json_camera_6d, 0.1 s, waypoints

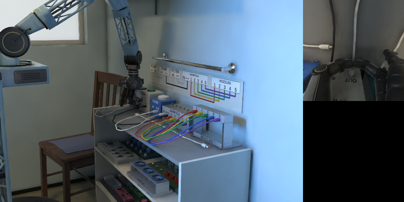R -101 27 2043, 1 98 22, -55 -18 81, 0, tips 0 -11 158, 30 94 177, 0 6 160, -30 100 174. Camera 491, 0 -98 -21
{"arm": {"position": [-0.101, 0.027, 2.043], "rotation": [-0.833, 0.127, -0.539, -0.553, -0.175, 0.814], "gripper": 0.000, "thumb": [0.000, -0.011, 0.158], "index": [0.030, 0.094, 0.177], "middle": [0.000, 0.006, 0.160], "ring": [-0.030, 0.100, 0.174]}}

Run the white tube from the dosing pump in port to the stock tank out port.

{"arm": {"position": [-0.091, 0.025, 2.045], "rotation": [-0.842, 0.119, -0.526, -0.539, -0.180, 0.823], "gripper": 0.000, "thumb": [0.000, 0.008, 0.145], "index": [0.030, 0.093, 0.177], "middle": [0.000, -0.023, 0.138], "ring": [-0.030, 0.095, 0.177]}}
